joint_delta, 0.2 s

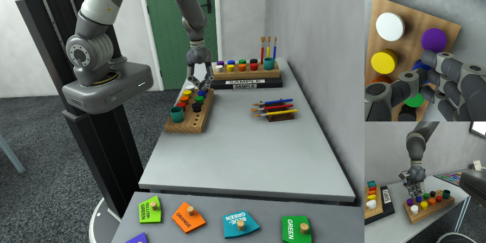R joints -28 34 48 127 -55 43 56, 202 394 96, 0 0 -100, 76 65 0, 0, tips 0 -8 175, 30 2 177, 0 11 178, -30 4 176. Torso joints 778. Base. Camera 827 -374 530, -61 59 -53, 75 65 -14

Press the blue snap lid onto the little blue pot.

R502502489510493487505500t500505498i500500500m500495499r500499500 B500500500
